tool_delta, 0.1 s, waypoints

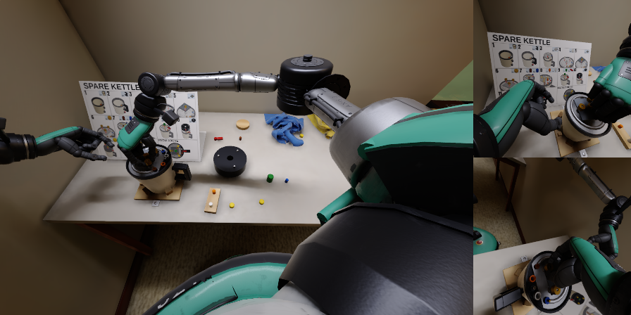R -256 396 305, 0 100 0, -77 0 -63, 4, tips 12 33 124, 18 59 126, 7 45 70, -10 42 61, -21 40 56. L -384 385 331, 71 70 4, 5 1 -100, 22, tips 15 -21 124, 15 -72 125, 6 -43 74, -10 -40 66, -21 -39 60. Base. Head -32 48. Camera 567, 2 77 63, 100 -3 0

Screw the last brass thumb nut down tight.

R500500499500501501496t508512496i499489496m500500499r500500500l500500500 L501500501500500500499t500500500i500500500m500500500r500500500l500500500 B500500500 E503499
